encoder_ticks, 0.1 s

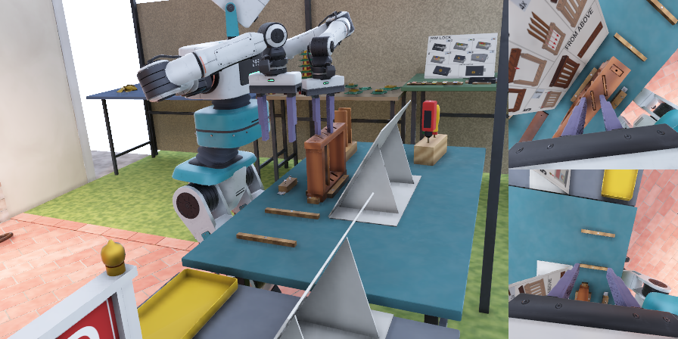R joints 106 69 -85 117 -76 104 -43, 377 -311 263, 0 1 -100, -100 -5 0, 66. L joints 111 13 -102 102 -71 79 43, 382 -4 205, 0 -1 -100, -67 -74 1, 32. Torso joints 331. Base. Camera 942 -1405 577, -48 82 -31, 87 49 -8
3249,2828,1076,3375,1188,3233,1564,66,3309,2196,893,3207,1238,2950,2533,32,331,0,0,2048

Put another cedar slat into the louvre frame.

3250,2828,1077,3376,1188,3233,1565,66,3325,2205,908,3207,1256,2969,2530,32,331,0,0,2048
